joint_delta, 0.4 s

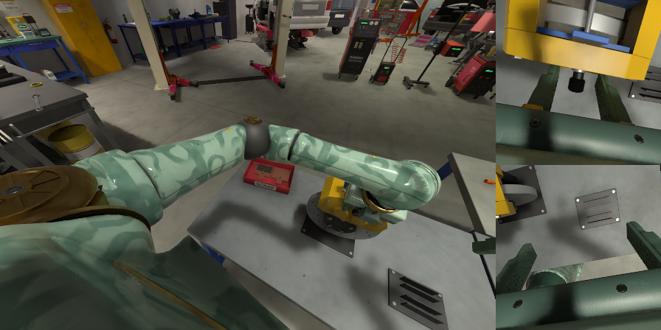R joints 111 62 -104 117 112 -91 74, 462 -282 370, 28 4 -96, 14 -99 0, 110. L joints 81 3 -88 87 94 -110 126, 479 -44 270, 32 4 -95, 12 -99 0, 44. Torso joints 416. Base. Camera 106 49 696, 56 43 -71, 61 -79 0

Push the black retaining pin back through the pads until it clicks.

R500500500501500500500500 L531504504529545474532540 B500500500
